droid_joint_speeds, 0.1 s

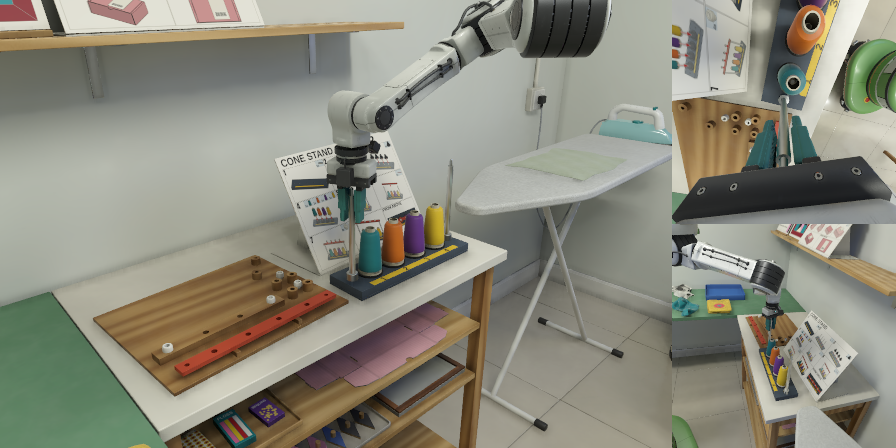R joints 67 89 -123 129 67 -66 -28, 710 -96 983, 0 0 -100, -100 -9 0, 23. Torso joints 582. Base. Camera 218 853 1396, 45 -81 -38, -88 -48 -2

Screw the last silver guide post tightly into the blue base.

[-0.14, 0.21, -0.20, 0.01, 0.00, 0.28, -1.88, 0.75, 0.000, 0.000, 0.000, 0.00]
